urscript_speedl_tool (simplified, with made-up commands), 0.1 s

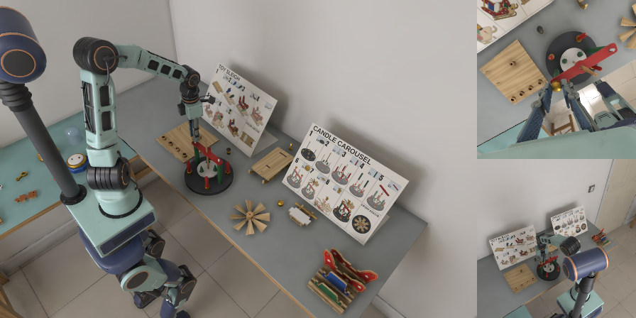R -180 943 1028, -1 100 0, 46 0 -89, 25. Base. Camera 1148, 0 73 69, 100 0 0

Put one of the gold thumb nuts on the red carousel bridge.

speedl(in_tool([-0.001, 0.004, 0.024, 0.00, 0.00, 0.00]), a=5)
rq_move(223)
set_base([0.000, 0.000, 0.00])
